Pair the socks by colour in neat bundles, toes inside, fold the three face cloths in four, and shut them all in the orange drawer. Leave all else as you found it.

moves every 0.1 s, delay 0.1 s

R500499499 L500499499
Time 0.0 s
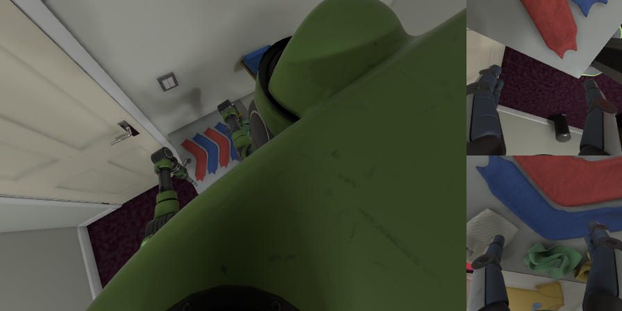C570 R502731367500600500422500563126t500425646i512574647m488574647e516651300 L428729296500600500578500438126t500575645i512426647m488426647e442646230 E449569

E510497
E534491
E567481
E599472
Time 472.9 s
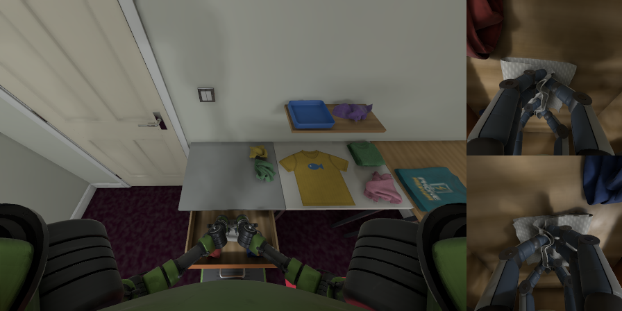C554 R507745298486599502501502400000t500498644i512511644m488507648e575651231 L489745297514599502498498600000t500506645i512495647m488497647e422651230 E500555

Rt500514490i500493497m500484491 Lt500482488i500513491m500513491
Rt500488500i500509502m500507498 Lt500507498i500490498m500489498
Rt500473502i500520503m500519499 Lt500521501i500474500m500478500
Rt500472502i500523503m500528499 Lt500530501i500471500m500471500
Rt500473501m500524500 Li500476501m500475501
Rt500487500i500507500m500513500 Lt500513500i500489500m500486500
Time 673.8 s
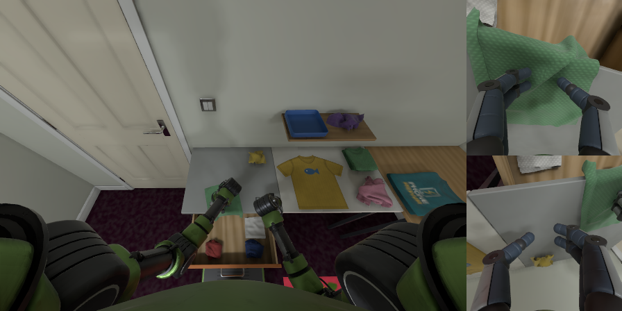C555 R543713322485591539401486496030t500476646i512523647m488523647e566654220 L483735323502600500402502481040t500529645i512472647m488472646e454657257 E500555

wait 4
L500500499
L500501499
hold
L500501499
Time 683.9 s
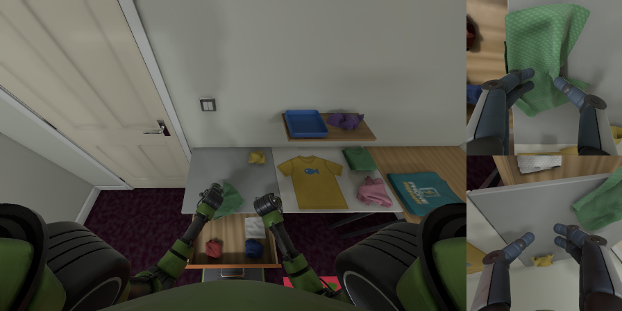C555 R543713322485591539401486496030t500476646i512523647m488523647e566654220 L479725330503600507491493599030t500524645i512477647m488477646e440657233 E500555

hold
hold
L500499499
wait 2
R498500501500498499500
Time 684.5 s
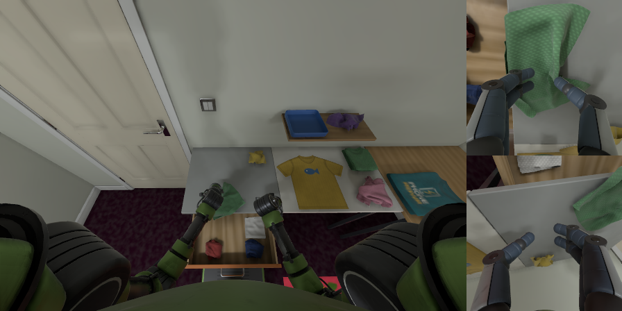C555 R543713322485591539401486496030t500476646i512523647m488523647e566654220 L479725330503600507491493599031t500525645i512477647m488477646e440657233 E500555

R496501502500496498500 L499500499501501500500
R493502504500492496500 L498500499502501499500
R491503505501488494500 L497500499503501498500
R489504506501484492500 L497500499503502498500
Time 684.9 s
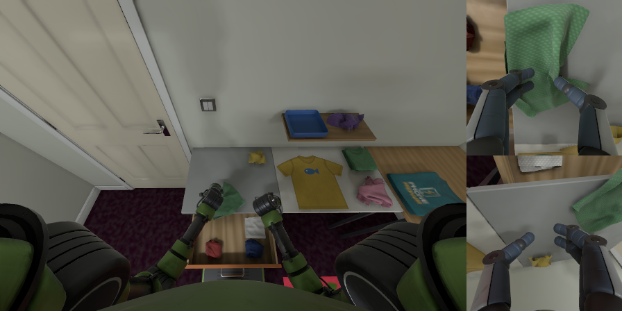C555 R542714323485591539401487492030t500476646i512523647m488523647e566654221 L478725330503600508492492599031t500525645i512477647m488477646e440657232 E500555

R488505507501482491500 L496499500504502498500
R487505508501482490500 L496499500504502498500
R486505508501482490500 L496499500504502498500
R486505508501481490500 L497500500504502498500
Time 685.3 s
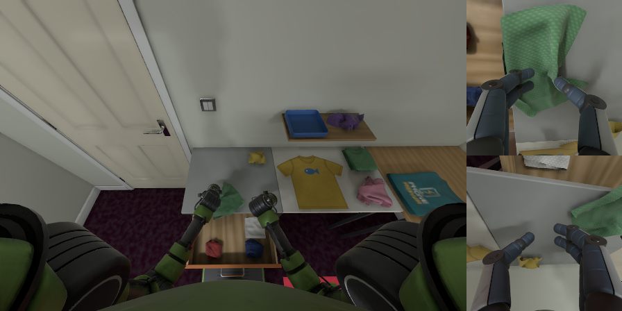C555 R539715325487592537404497474030t500476646i512523647m488523647e567655223 L477725330506599512494489599031t500525645i512477647m488477646e439657230 E500555

R486505508501481491500 L497500499504502498500
R487505508500481491500 L497500499504502498500
R487505508501482491500 L496500499504502498500
R486505508501482491500 L496500500504502498500
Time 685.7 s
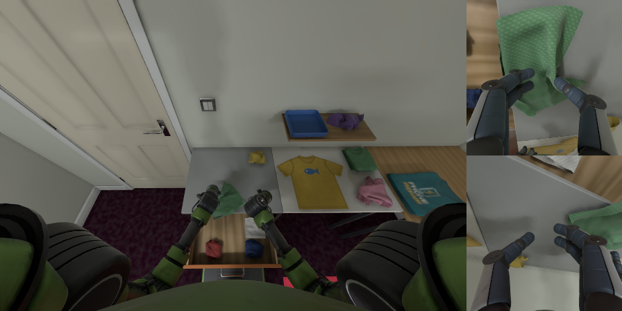C555 R534717329490593535413509452030t500476646i512523647m488523647e566656227 L476725331509598516496484599031t500525645i512477647m488477646e438656226 E500555

R486505508501482490500 L496500500504502498500
R485505508501481491500 L496500499504502498500
R485505508502481491500 L495500499504502499500
R483505507503481492500 L494501499505501499500
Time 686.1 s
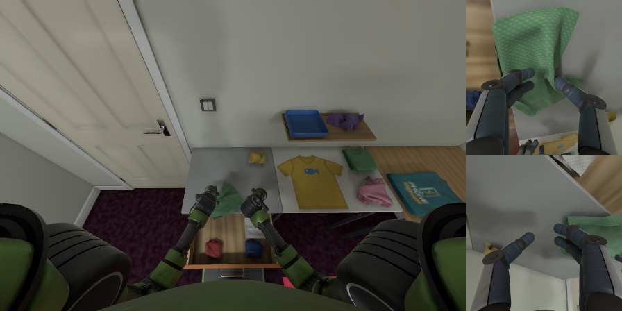C555 R529719332493594534426518435030t500476646i512523647m488523647e566656230 L475725331511597520498480598031t500525645i512477647m488477646e438655224 E500555

R482505506504481493500 L494501498506501500500
R481505506505481493500 L494502497507500500500
R481506505506481494500 L493502497507500500500
R481505505506481494500 L493502498508500500500
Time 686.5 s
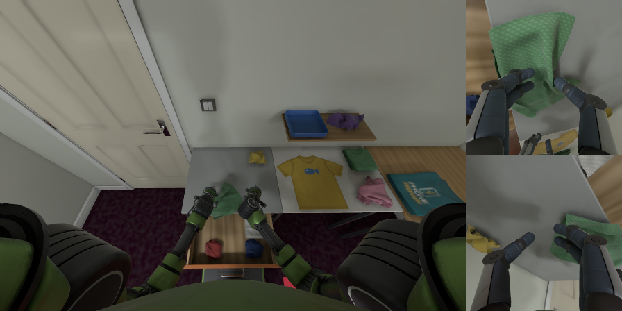C555 R523721334493593536443527422030t500476646i512523647m488523647e566657231 L473726331512596526498474596031t500525645i512477647m488477646e437655221 E500555

R481505506506481494500 L493502497507500500500
R480505506506481494500 L493502497507500500500
R480506506505481493500 L493502498507500500500
R480506506505481494500 L493502498508500500500
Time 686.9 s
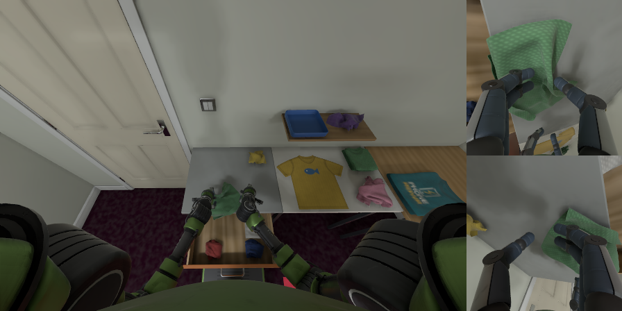C555 R518722336492591540460534415030t500476646i512523647m488523647e566657232 L471726330512594533498467594031t500525645i512477647m488477646e436654218 E500555

R481505506505481493500 L493502497508500500500
R481506505506481494500 L493503497507500500500
R482507505506481494500 L493503497507500500500
R484510504507483495500 L493505498508500501500
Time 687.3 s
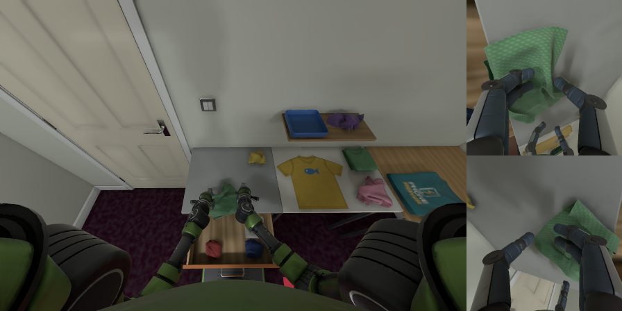C555 R511725339490589544485542411030t500476646i512523647m488523647e565657234 L469727330512590542498458591031t500525645i512477647m488477646e436653215 E500555

R486512503508486495500 L494507497509500501500
R489515501508491497500 L495510497509500500500
R492516500507495498500 L498510497508501500500
R495513499 L499508497
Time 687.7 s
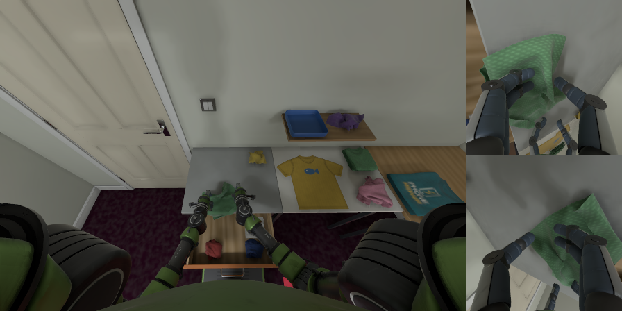C555 R506729340488586550500550414030t500476646i512523647m488523647e564657235 L466730329511586550498450587031t500525645i512477647m488477646e435652213 E500555

R497507499503499500500
hold
hold
hold
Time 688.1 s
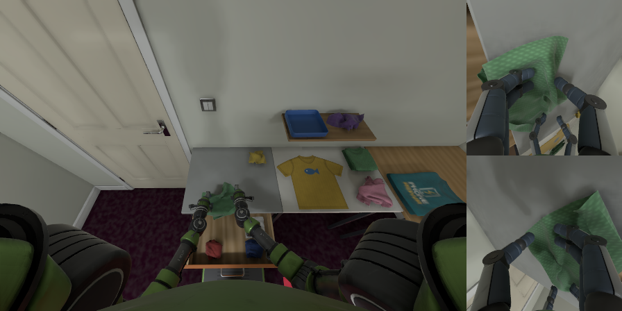C555 R505731340487584552501553415030t500476646i512523647m488523647e563657236 L466731329511584553499447585031t500525645i512477647m488477646e435652213 E500555

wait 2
R500500500 L500500500
hold
R500501500 L501500501
R501501499 L501501501
R501501497
R501500494 L500501501
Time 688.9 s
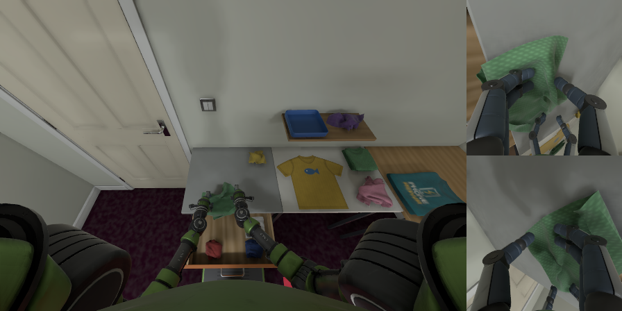C555 R505732340487584553501553415030t500476646i512523647m488523647e563657236 L466732329511584553499447585031t500525645i512477647m488477646e436652214 E500555

R501500490
R501500486 L500501502
R502501483 L500501502
R502501482 L500501502
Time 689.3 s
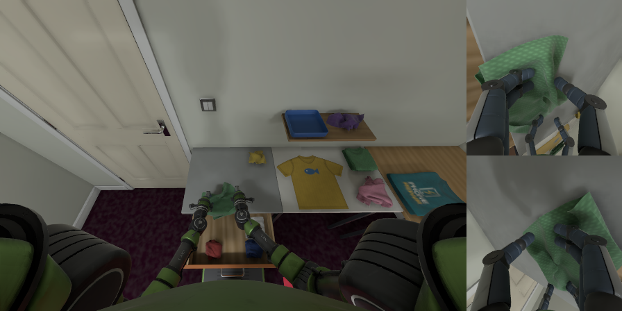C555 R506732337487584553501553415030t500476646i512523647m488523647e565657235 L466732330511584553499447585031t500525645i512477647m488477646e436653214 E500555

R502501481 L500500502
R502501480 L499500503
R502501480 L499500503
R502501480 L499501503
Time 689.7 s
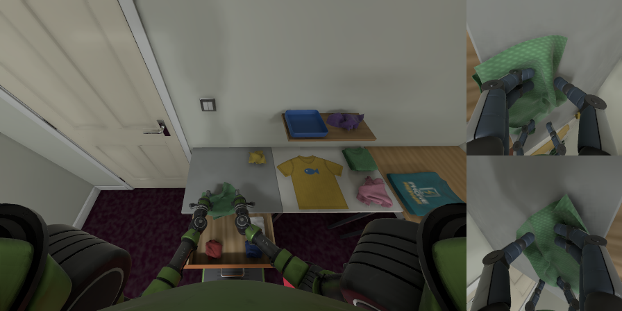C555 R506732331487584553501553415030t500476646i512523647m488523647e569656232 L466732331511584553499447585031t500525645i512477647m488477646e437653215 E500555

R502501481
R501501482 L500501502
R501501484 L500501502
R502501485 L500501502
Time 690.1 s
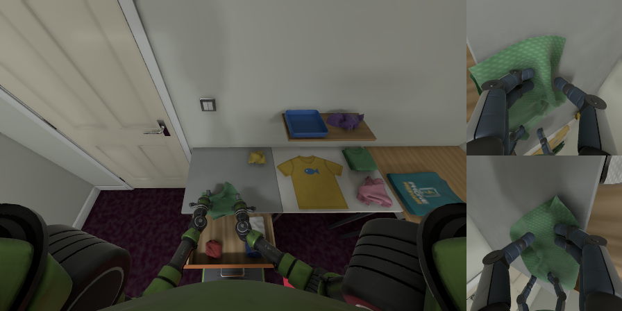C555 R507733325487584553501553415030t500476646i512523647m488523647e573656231 L466733332511584553499447585031t500525645i512477647m488477646e437653216 E500555

R502501487 L500501502
R501501490
Ri500501500
R500500497i500502500
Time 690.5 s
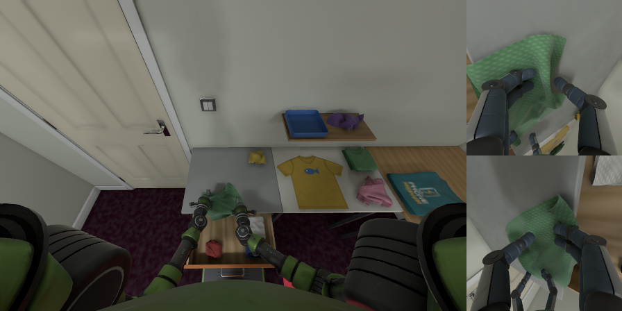C555 R507733321487584553501553415030t500476646i512522646m488523647e574655230 L466733333511584553499447585030t500525645i512477646m488477646e437653217 E500555

hold
Ri500503501 Li500498500
hold
Ri500503501 Li500497501
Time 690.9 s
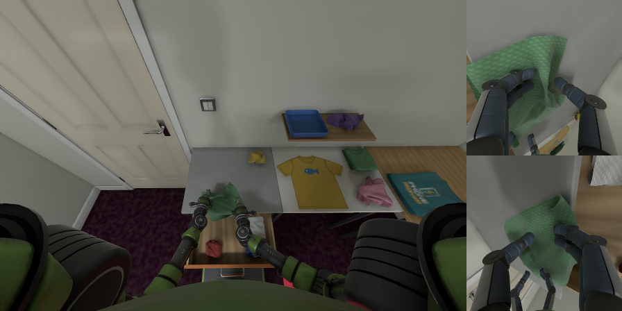C555 R507733321487584553501553415030t500476646i512522646m488523647e575655230 L466733333511584553499447585030t500525645i512478646m488477646e437653217 E500555

hold
hold
Ri500503501 Li500497501
hold
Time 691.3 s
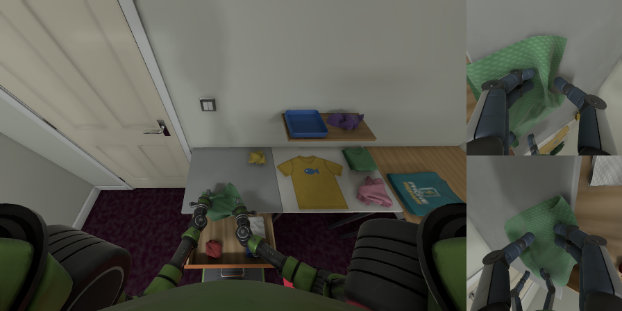C555 R507733321487584553501553415030t500476646i512522646m488523647e575655230 L466733333511584553499447585030t500525645i512477646m488477646e437653217 E500555

R500501500i500504501 L500500501
L501500503
L501500505i500496501
L502500508
Ri500505501 L503498510
L504497512
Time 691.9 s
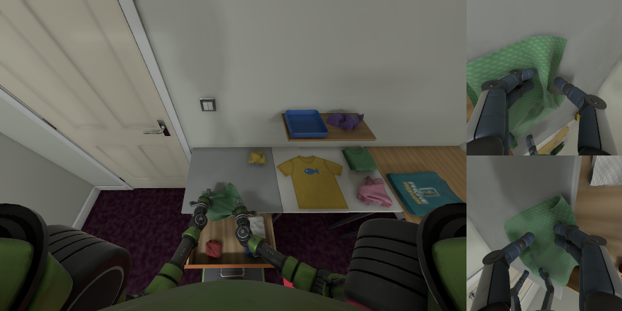C555 R507733321487584553501553415030t500476646i512522646m488523647e575655231 L466733334511584553499447585031t500525645i512477646m488477646e438654218 E500555

L505496514
L505496514i500498501
Ri500506502 L505496513
L504497512i500502500
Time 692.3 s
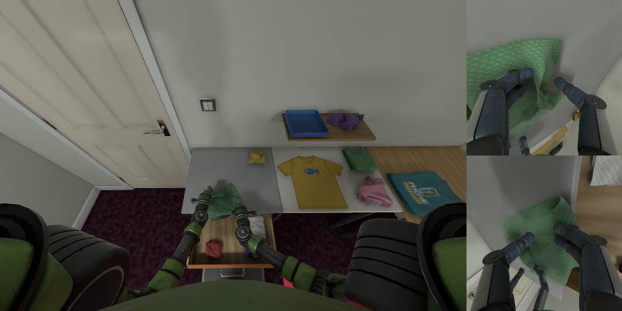C555 R507733321487584553501553415030t500476646i512523646m488523647e575655230 L468732339511584553499447585032t500525645i512474647m488477646e439655222 E500555

L504499510i500503499
L503500507
hold
hold
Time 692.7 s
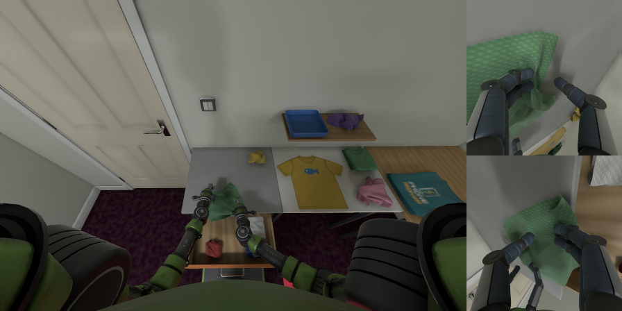C555 R507733321487584553501553415030t500476646i512523646m488523647e575655230 L469732342511584553499447585031t500525645i512476647m488477646e440656224 E500555

Ri500506502
hold
Ri500507502
Ri500507501
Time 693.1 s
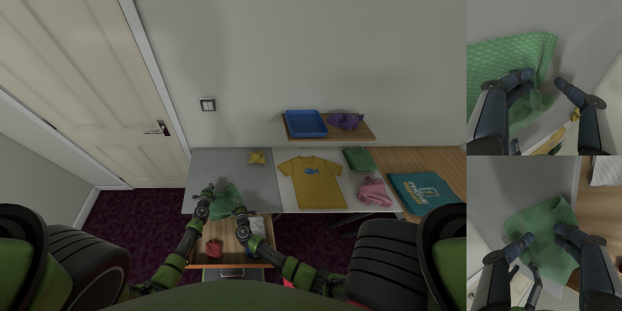C555 R507733321487584553501553415030t500476646i512523647m488523647e575655230 L469732342511584553499447585031t500525645i512476647m488477646e440656224 E500555

hold
hold
hold
Ri500507502
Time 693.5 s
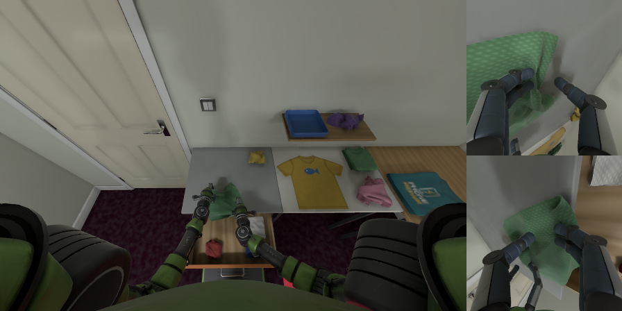C555 R507733321487584553501553415030t500476646i512523646m488523647e575655230 L469732342511584553499447585031t500525645i512476647m488477646e440656224 E500555

hold
hold
Ri500508502
L500499499t500497500i500503500m500502500
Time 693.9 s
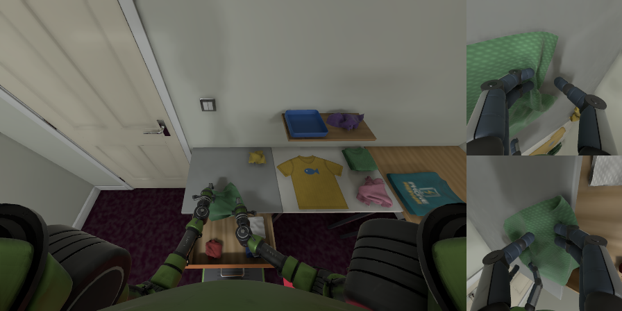C555 R507733321487584553501553415030t500476646i512523646m488523647e575655230 L469732342511584553499447585031t500525645i512476647m488477646e440656224 E500555

L499496493t500495499i500504499m500504499
L499492485t500498500i500502500m500502500
L499489474501500500500t500494498i500505499m500505499
L499489464t500501501i500500501m500500501
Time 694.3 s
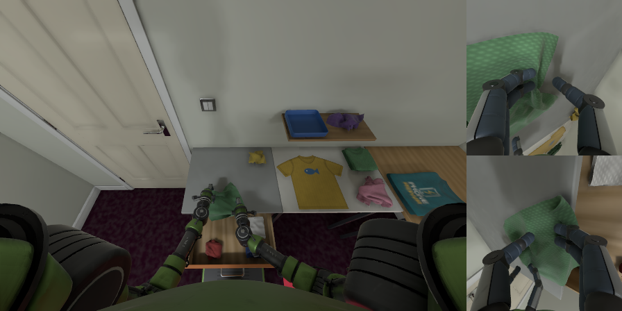C555 R507733321487584552501553415030t500476646i512523646m488523647e575655230 L469730339511584553499447585025t500521645i512479646m488479646e438655220 E500555

L499491455502500499500
L499495449503500500500t500503501
L499500446504500500500i500499500m500499500
L500505445505500500500
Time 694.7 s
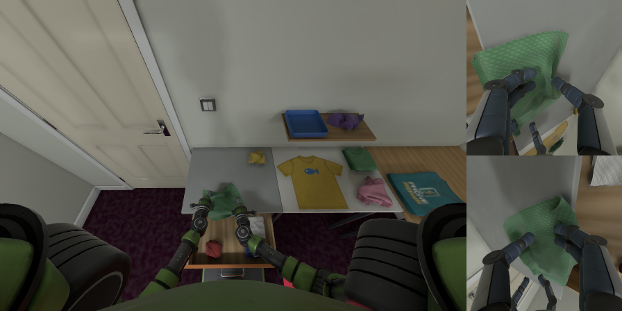C555 R507733321487584553501553415030t500476646i512523646m488523647e575655230 L468728325511583554499445584025t500522646i512479647m488479647e429650210 E500555

L500511447505500500500
L500517450506500500500
Ri500508502 L500522457506500500500
L500526464506500500500
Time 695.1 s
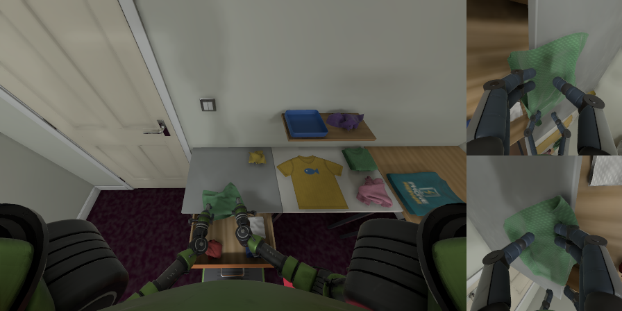C555 R505735319487584553502553415031t500476646i512523647m488523647e573657229 L466733308511580559498441581026t500522645i512479647m488479647e415649208 E500555

Ri500509502 L501526473505500500500
L501525480504500500500
L501518487
hold
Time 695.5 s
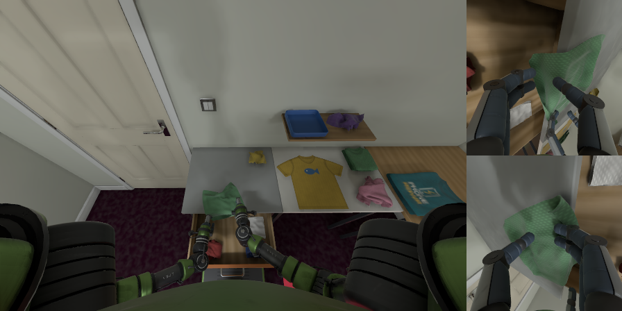C555 R507733321487584553501553415031t500476646i512523647m488523647e575655230 L469740299512576564498436577026t500522645i512479647m488479647e406648231 E500555

L501504497
hold
hold
hold
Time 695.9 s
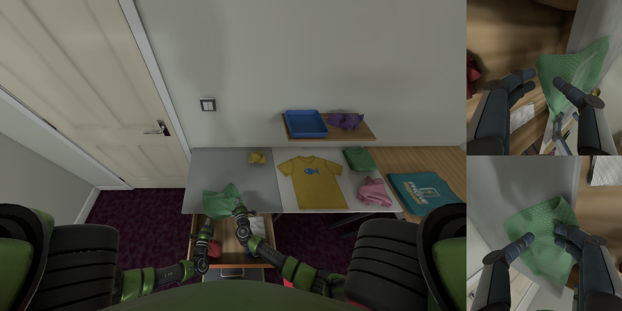C555 R507733321487584553501553415031t500476646i512523647m488523647e575655230 L469742298512576564498436576026t500522645i512479647m488479647e406648233 E500555

L500501500
R500501500e501503499 L500503500e500504500
Re503508497 L500508500e500509500
Re505513496 L500514500e500515501
Re507517495 L500518500e500519501
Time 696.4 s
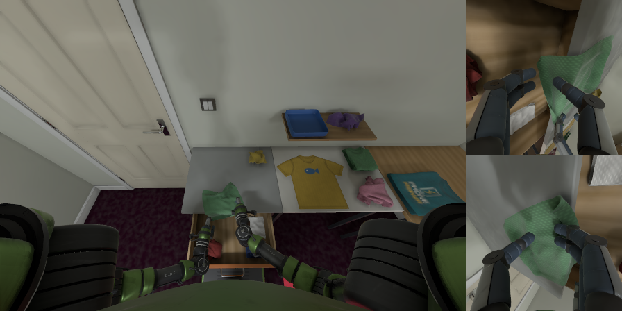C554 R507729322487584553501553415031t500476646i512524647m488523647e575652231 L469739299512576564498436577026t500522645i512479647m488479647e406645234 E500555

Re507518495 L500520500e500521501
Re507518495 L501520500e500520500
Re505516496 L501517500e500518500
R501502499 L500512500e500513500
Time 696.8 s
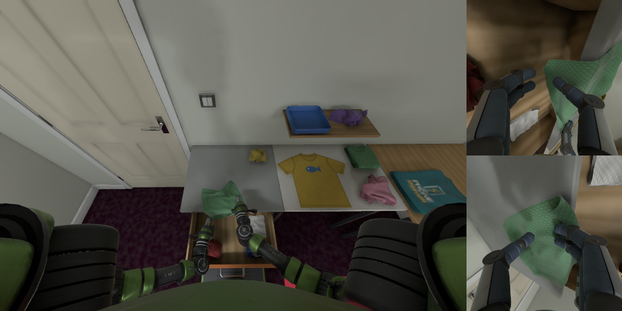C555 R506723321487584552502553415031t500476646i512524647m488523647e577652229 L468740298511576564498436577026t500522645i512479647m488479647e406646232 E500555

hold
hold
R500501500
hold
hold
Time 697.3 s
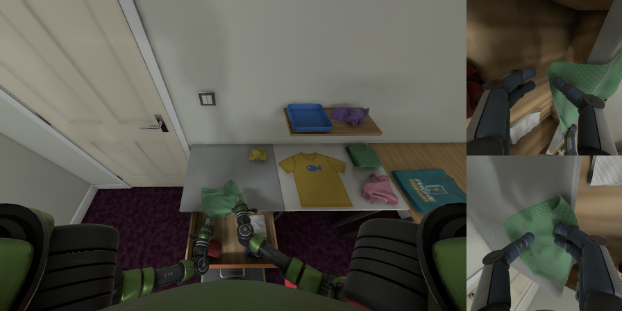C555 R505720323488584553501553415031t500476646i512523647m488523647e575652230 L466739301512576564499436577026t500522645i512479647m488479647e403646236 E500555

L501501501501501499500
L501501502502502498500
L502501503503504496500
L502501505504506494500
L502502506505508492500
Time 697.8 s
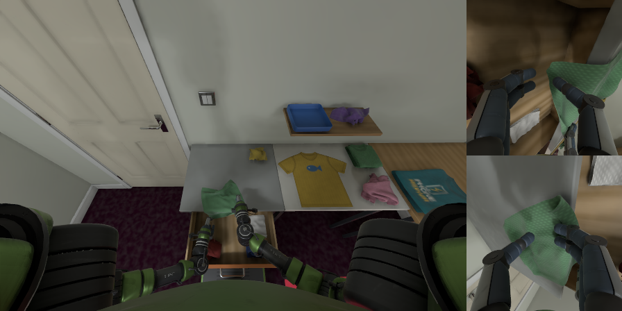C555 R505720323488584553501553415031t500476646i512524647m488523647e575652230 L467740302515575565499434575026t500522645i512479647m488479647e404646235 E500555

L502503507505509491500
L502504507505508492500
L502507506504507494500
L502508505503505496500
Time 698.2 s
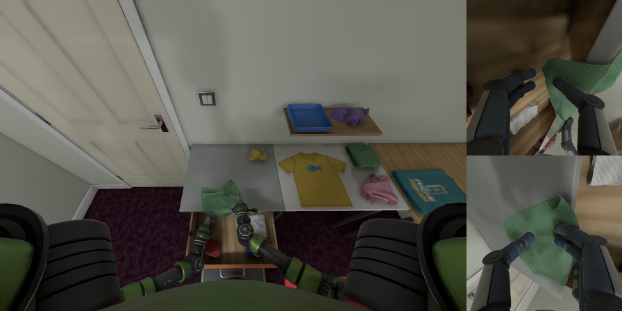C555 R505720323488584553501553415031t500476646i512524647m488523647e575652230 L468740304527569567499430572026t500522645i512479647m488479647e410646223 E500555

L502508505502504497500
L502506503
L501503502
hold
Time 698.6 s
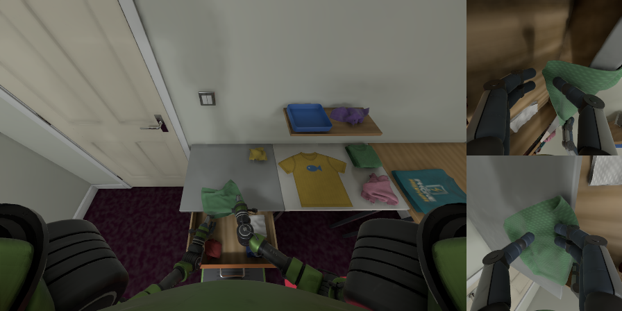C555 R505720323488584553501553415031t500476646i512524647m488523647e575652230 L468742306533566568500428570026t500522645i512479647m488479647e420648217 E500555

hold
hold
Ri500508502
L501500501t500495500i500505500m500505500
L502500502
